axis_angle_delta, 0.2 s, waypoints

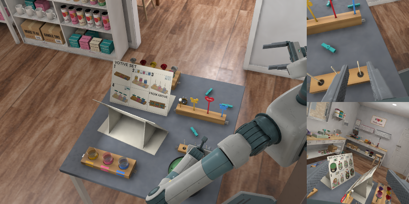R 440 -244 513, 53 84 -8, 84 -51 18, 128. L 367 198 128, 39 -59 -71, -84 -55 0, 40. Base. Camera -363 887 1634, 59 -31 -75, -53 -84 -6

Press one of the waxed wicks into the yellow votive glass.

right position: 0.0 0.0 0.0
left position: 0.6 -1.2 -1.8; rotation: 0.99 0.11 -0.02 0.5; gripper: 2.9
base: 0.0 0.0 0.0
